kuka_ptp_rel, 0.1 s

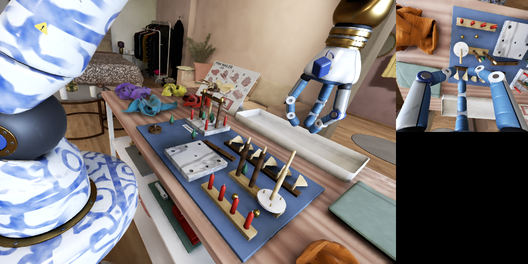R joints 20 28 0 72 0 81 -90, 540 -173 277, -1 1 -100, 33 94 0, 26, tips 0 -21 146, 18 10 147, -18 11 147. Torso joints 527. Base. Camera 129 -324 408, 54 70 -47, 82 -55 14

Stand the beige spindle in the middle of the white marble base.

PTP_REL {A1 -0.01, A2 0.16, A3 0.02, A4 1.19, A5 -0.01, A6 -1.36, A7 0.03}
GRIP(26.0)
